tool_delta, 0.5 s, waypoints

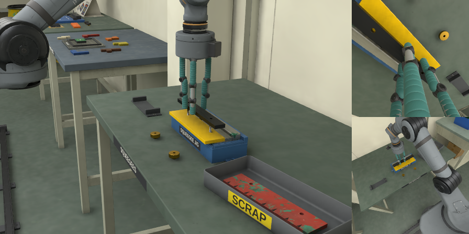R 50 365 1081, 0 100 0, -92 0 -38, 43. Base. Camera 467, 0 35 94, 100 0 0

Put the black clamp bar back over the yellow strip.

R501500504500500500492 B500500500
